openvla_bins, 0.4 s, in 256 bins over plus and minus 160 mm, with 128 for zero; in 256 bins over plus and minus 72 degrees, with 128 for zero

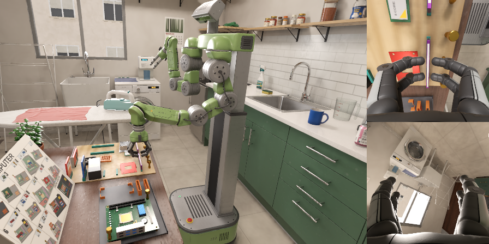R -205 -500 1812, -47 34 81, -56 59 -57, 126, tips 18 -74 147, 18 74 147, -18 74 147, -18 -74 147. L -234 181 1172, -4 94 34, 96 -6 28, 11, tips 18 14 130, 18 -14 131, -18 -13 131, -18 14 130. Base. Camera 1381, 4 -94 -34

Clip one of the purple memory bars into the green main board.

128 128 128 128 128 128 255 128 128 128 128 128 128 128 128 128 128 128 128 128 139 132 129 128 128 22 128 128 128 128 128 128 128 128 128 128 128 128 128 128 128
